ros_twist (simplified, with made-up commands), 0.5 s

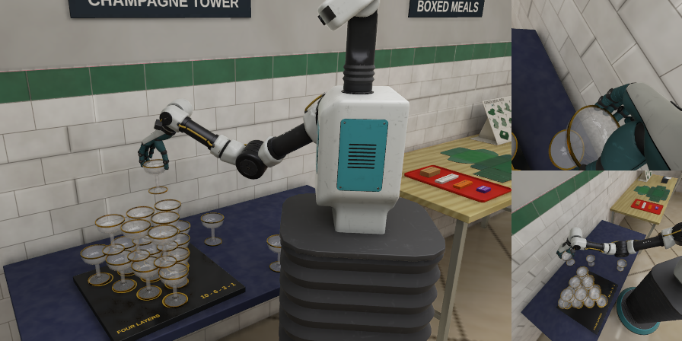R 617 -456 335, 0 0 -100, 96 -27 0, 79, tips 15 0 125, 21 93 126, 4 95 125, -12 91 122, -28 91 108. Base. Camera 115 959 825, 10 -94 -33, -99 -10 0

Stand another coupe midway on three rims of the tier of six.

twist: {linear: {x: 0.025, y: 0.200, z: 0.050}, angular: {x: 0.00, y: 0.00, z: 0.11}}
gripper: {position: 0.063}
thumb: {thumb_x: 0.000, thumb_y: 0.006, thumb_z: -0.002}
index: {index_x: 0.000, index_y: -0.003, index_z: -0.002}
middle: {middle_x: 0.000, middle_y: 0.000, middle_z: 0.000}
ring: {ring_x: 0.000, ring_y: 0.000, ring_z: 0.000}
little: {little_x: 0.000, little_y: 0.000, little_z: 0.000}
cmd_vel: {linear: {x: 0.000, y: 0.000}, angular: {z: 0.000}}
